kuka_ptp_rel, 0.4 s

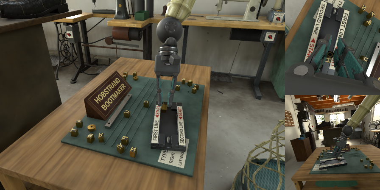R joints 129 0 34 106 8 -21 97, 651 177 89, -6 49 -87, 99 13 1, 17. Torso joints 499. Base. Camera 585 729 432, 22 -84 -50, -97 -25 0

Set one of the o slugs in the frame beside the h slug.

PTP_REL {A1 -1.87, A2 -0.16, A3 -0.45, A4 -0.42, A5 -0.04, A6 1.33, A7 -0.78}
GRIP(11.3)
